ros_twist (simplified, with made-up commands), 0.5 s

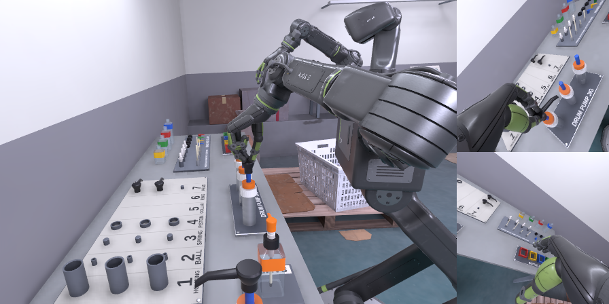R 325 -346 334, 0 0 -100, 100 0 0, 96, tips 15 -12 123, 21 106 124, 4 106 125, -13 107 122, -28 104 102. L 364 206 191, -4 -1 -100, -98 22 3, 4, tips 14 -35 125, 23 -53 124, 6 -54 124, -10 -40 66, -21 -39 59. Base. Camera 281 833 413, 20 -93 -31, -98 -19 -4

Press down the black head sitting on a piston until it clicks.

right_twist: {linear: {x: 0.004, y: 0.003, z: 0.000}, angular: {x: 0.00, y: 0.00, z: 0.00}}
right_gripper: {position: 0.096}
right_thumb: {thumb_x: 0.000, thumb_y: 0.000, thumb_z: 0.000}
right_index: {index_x: 0.000, index_y: 0.000, index_z: 0.000}
right_middle: {middle_x: 0.000, middle_y: 0.000, middle_z: 0.000}
right_ring: {ring_x: 0.000, ring_y: 0.000, ring_z: 0.000}
right_little: {little_x: 0.000, little_y: 0.000, little_z: 0.000}
left_twist: {linear: {x: 0.005, y: -0.002, z: 0.054}, angular: {x: 0.00, y: -0.03, z: 0.00}}
left_gripper: {position: 0.004}
left_thumb: {thumb_x: 0.003, thumb_y: -0.005, thumb_z: -0.003}
left_index: {index_x: 0.000, index_y: -0.004, index_z: 0.002}
left_middle: {middle_x: 0.000, middle_y: -0.002, middle_z: 0.001}
left_ring: {ring_x: 0.000, ring_y: 0.000, ring_z: 0.000}
left_little: {little_x: 0.000, little_y: 0.000, little_z: 0.000}
cmd_vel: {linear: {x: 0.000, y: 0.000}, angular: {z: 0.000}}
